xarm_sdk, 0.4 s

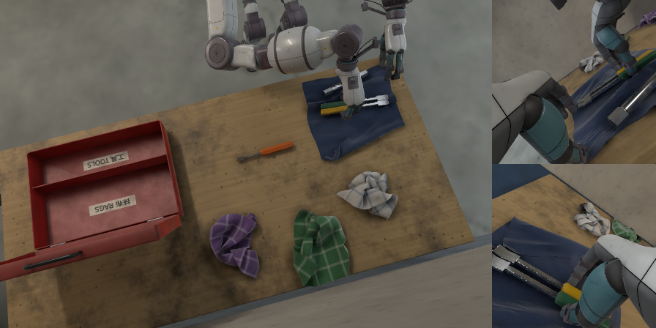R 823 19 834, -1 -2 -100, 99 -13 0, 34, tips 21 24 154, 28 78 155, 5 78 155. L 733 206 838, 40 -9 -91, -89 19 -41, 60, tips 21 -18 154, 30 -98 155, 6 -98 154. Base. Camera 1279 -448 2020, -29 5 -96, 30 95 -4
right.set_servo_cartesian([823.4, 19.0, 834.0, -179.7, 1.0, 82.3])
right.set_gripper_position(239)
right.move_thumb(21.0, 23.9, 153.6)
right.move_index(28.5, 77.5, 155.4)
right.move_middle(5.0, 78.1, 155.0)
left.set_servo_cartesian([733.1, 205.7, 838.2, -155.5, -0.1, -102.1])
left.set_gripper_position(425)
left.move_thumb(21.4, -18.2, 153.9)
left.move_index(29.8, -98.0, 154.6)
left.move_middle(5.9, -98.4, 154.1)
base.move(0.0, 0.0, 0.0)

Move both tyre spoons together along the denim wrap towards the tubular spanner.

right.set_servo_cartesian([823.5, 19.0, 829.4, -179.7, 1.0, 82.3])
right.set_gripper_position(134)
right.move_thumb(24.2, 60.1, 143.5)
right.move_index(28.8, 54.1, 146.5)
right.move_middle(6.0, 65.3, 149.9)
left.set_servo_cartesian([733.6, 205.7, 837.1, -155.4, -0.1, -102.1])
left.set_gripper_position(431)
left.move_thumb(21.4, -17.3, 152.9)
left.move_index(29.8, -98.1, 154.7)
